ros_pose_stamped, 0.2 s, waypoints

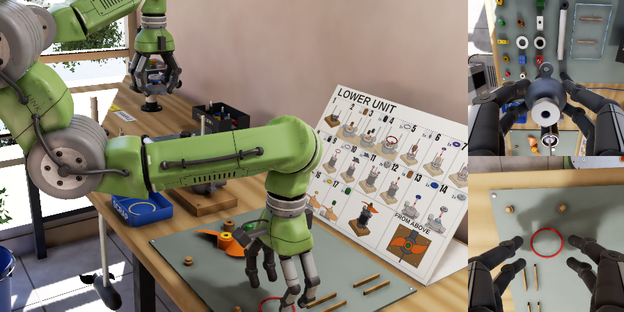R 472 -383 41, 0 0 -100, 0 100 0, 62, tips 19 -39 146, 18 39 147, -18 39 147, -18 -39 147. L 550 238 221, 0 1 -100, 100 1 0, 42, tips 18 29 146, 18 -29 147, -18 -30 147, -18 30 146. Base. Camera 20 -906 555, 52 77 -38, 84 -55 4
right_pose: {position: {x: 0.4725, y: -0.3835, z: 0.0413}, orientation: {x: 0.002, y: 1.000, z: 0.001, w: 0.001}}
right_gripper: {position: 0.0617}
right_thumb: {thumb_x: 0.0187, thumb_y: -0.0388, thumb_z: 0.1463}
right_index: {index_x: 0.0184, index_y: 0.0389, index_z: 0.1467}
right_middle: {middle_x: -0.0184, middle_y: 0.0388, middle_z: 0.1468}
right_ring: {ring_x: -0.0184, ring_y: -0.0388, ring_z: 0.1466}
left_pose: {position: {x: 0.5495, y: 0.2380, z: 0.2213}, orientation: {x: -0.704, y: -0.710, z: -0.004, w: 0.001}}
left_gripper: {position: 0.0424}
left_thumb: {thumb_x: 0.0185, thumb_y: 0.0290, thumb_z: 0.1463}
left_index: {index_x: 0.0184, index_y: -0.0294, index_z: 0.1467}
left_middle: {middle_x: -0.0184, middle_y: -0.0304, middle_z: 0.1466}
left_ring: {ring_x: -0.0184, ring_y: 0.0300, ring_z: 0.1465}
base: {forward: 0.0000, left: 0.0000, turn_left: 0.000}

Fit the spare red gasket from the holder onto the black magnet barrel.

right_pose: {position: {x: 0.4750, y: -0.3812, z: 0.0255}, orientation: {x: 0.002, y: 1.000, z: 0.001, w: 0.001}}
right_gripper: {position: 0.0525}
right_thumb: {thumb_x: 0.0187, thumb_y: -0.0344, thumb_z: 0.1462}
right_index: {index_x: 0.0184, index_y: 0.0343, index_z: 0.1467}
right_middle: {middle_x: -0.0184, middle_y: 0.0342, middle_z: 0.1468}
right_ring: {ring_x: -0.0184, ring_y: -0.0342, ring_z: 0.1466}
left_pose: {position: {x: 0.5495, y: 0.2379, z: 0.2218}, orientation: {x: -0.704, y: -0.710, z: -0.004, w: 0.001}}
left_gripper: {position: 0.0275}
left_thumb: {thumb_x: 0.0186, thumb_y: 0.0205, thumb_z: 0.1445}
left_index: {index_x: 0.0194, index_y: -0.0164, index_z: 0.1437}
left_middle: {middle_x: -0.0174, middle_y: -0.0164, middle_z: 0.1436}
left_ring: {ring_x: -0.0174, ring_y: 0.0170, ring_z: 0.1435}
base: {forward: 0.0000, left: -0.0002, turn_left: 0.000}
